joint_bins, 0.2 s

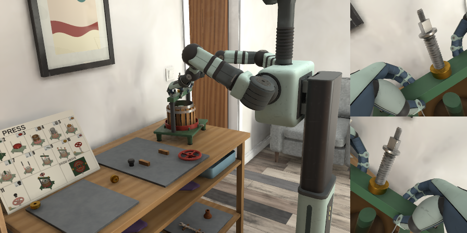R joints 100 44 84 76 39 -10 -58, 661 -168 250, 6 45 -89, 95 24 19, 31, tips 12 19 105, 19 63 105, 4 62 105, -8 37 47. L joints 118 4 62 83 50 21 12, 635 -49 249, 29 -36 -89, -95 -26 -20, 31, tips 13 -16 105, 20 -60 105, 5 -59 105, -9 -36 46. Torso joints 821. Base. Camera -359 1255 643, 58 -76 -30, -80 -60 -5

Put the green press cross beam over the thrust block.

127 127 128 127 127 128 128 53 125 110 136 128 137 131 128 137 131 128 128 128 127 128 127 128 127 129 128 53 124 147 135 129 120 131 128 119 132 128 128 128 128 128 128 128
